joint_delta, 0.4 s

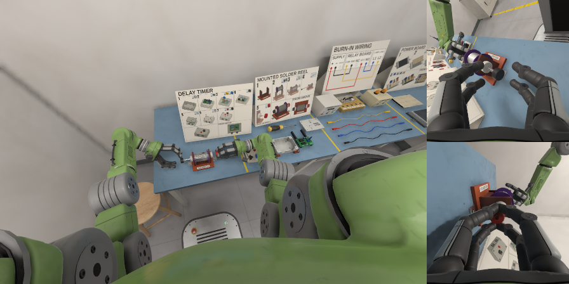R joints 25 -3 61 5 123 -138 -70, 451 -121 60, 0 99 -14, 0 14 99, 0, tips 19 -3 146, 18 4 146, -18 1 145, -18 -6 147. L joints 12 1 75 1 105 -145 -25, 450 100 84, -35 -77 -53, -41 64 -65, 48, tips 18 32 147, 18 -32 147, -18 -32 146, -18 32 147. Torso joints 710. Base. Head -13 57. Camera 102 -15 743, 52 -12 -84, -22 -98 0

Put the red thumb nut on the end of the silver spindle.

R500501499500500500500500t499507497i500488495m500491496r500512494 L560528392498638481716499t500500500i500500500m500499500r500501500 B500500500
